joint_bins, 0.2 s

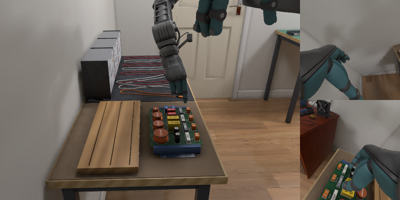R joints 28 67 -69 129 -113 41 172, 280 -128 150, -22 8 -97, 41 91 -2, 25, tips 15 19 125, 15 75 126, 6 44 74, -10 41 66. L joints 49 60 -30 135 58 -100 53, 449 243 460, 0 0 -100, -100 0 0, 96, tips 15 12 123, 21 -106 124, 4 -106 125, -12 -107 122. Torso joints 483. Base. Camera 702 497 514, -38 -81 -45, -90 43 -1

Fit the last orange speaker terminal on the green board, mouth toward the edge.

128 127 130 128 129 130 128 68 128 128 128 128 128 128 128 128 128 128 128 128 128 128 128 128 128 128 128 255 128 128 128 128 128 128 128 128 128 128 128 128 128 128 128 128
